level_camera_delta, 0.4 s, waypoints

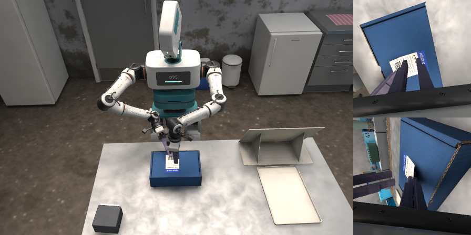R -60 1225 1058, 41 48 -78, 0 85 53, 0. L -25 1186 993, 2 100 1, -14 1 -99, 22. Base. Camera 1333, -1 66 75, 100 2 0

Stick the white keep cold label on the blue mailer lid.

R500502502500500500499 L475501477498484502500 B500500500
